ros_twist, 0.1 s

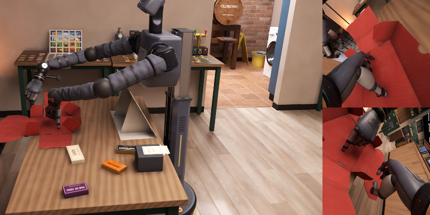R 686 -222 84, 34 -2 -94, 21 98 5, 11, tips 18 29 106, 17 65 108, 6 43 74, -10 40 66, -21 39 60. L 568 -84 12, 1 0 -100, -7 100 0, 76, tips 15 15 121, 15 -107 123, 6 -44 74, -10 -41 66, -21 -39 60. Base. Camera 678 1772 790, -34 -87 -35, -94 35 5

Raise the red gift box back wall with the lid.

right_twist: {linear: {x: 0.002, y: -0.002, z: -0.075}, angular: {x: 0.00, y: 0.00, z: 0.00}}
right_gripper: {position: 0.005}
right_thumb: {thumb_x: 0.000, thumb_y: 0.000, thumb_z: 0.000}
right_index: {index_x: 0.010, index_y: -0.013, index_z: 0.001}
right_middle: {middle_x: 0.000, middle_y: 0.000, middle_z: 0.000}
right_ring: {ring_x: 0.000, ring_y: 0.000, ring_z: 0.000}
right_little: {little_x: 0.000, little_y: 0.000, little_z: 0.000}
left_twist: {linear: {x: 0.000, y: 0.000, z: 0.000}, angular: {x: 0.00, y: 0.00, z: 0.00}}
left_gripper: {position: 0.061}
left_thumb: {thumb_x: 0.000, thumb_y: 0.000, thumb_z: 0.000}
left_index: {index_x: 0.009, index_y: 0.005, index_z: 0.000}
left_middle: {middle_x: 0.000, middle_y: 0.000, middle_z: 0.000}
left_ring: {ring_x: 0.000, ring_y: 0.000, ring_z: 0.000}
left_little: {little_x: 0.000, little_y: 0.000, little_z: 0.000}
cmd_vel: {linear: {x: 0.000, y: 0.000}, angular: {z: 0.00}}
